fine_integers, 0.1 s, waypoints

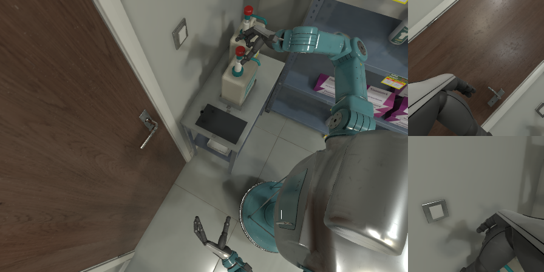R 469 -424 501, 64 32 -70, 46 -89 2, 62, tips 15 -6 124, 15 99 126, 6 44 74. L 377 161 261, 35 -93 7, -92 -36 -12, 96, tips 15 12 123, 21 -106 124, 4 -106 125. Base. Camera 362 143 1131, 18 -31 -93, -94 -35 -6
46909,-42374,50126,-26647,-6696,-11363,6169,1523,-562,12433,1476,9853,12569,643,4362,7398,37694,16062,26134,13700,-10755,16038,9600,1516,1194,12311,2122,-10563,12425,405,-10616,12530,0,0,0

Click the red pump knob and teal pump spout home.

46910,-42177,50154,-26569,-6709,-11387,6092,1532,-556,12436,1482,9879,12563,644,4369,7423,37682,16054,26079,13687,-10766,16038,9600,1514,1192,12312,2123,-10560,12426,405,-10614,12531,-22,-24,-1
